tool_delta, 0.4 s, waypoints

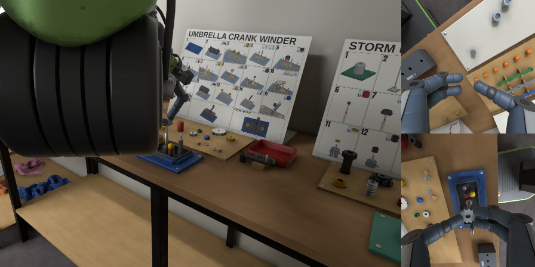R -69 212 595, 5 100 3, -63 5 -78, 15, tips 0 -16 128, 12 16 131, -12 16 131. L -359 192 862, 0 100 0, -30 0 95, 17, tips 0 18 129, 12 -17 131, -12 -17 131. Base. Camera 302, 2 37 93, 100 -5 0

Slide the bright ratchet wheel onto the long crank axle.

R499500514500500500485t500502499i500498499m500498499 L500500501500500500499t500500499i500499499m500500500 B500500500
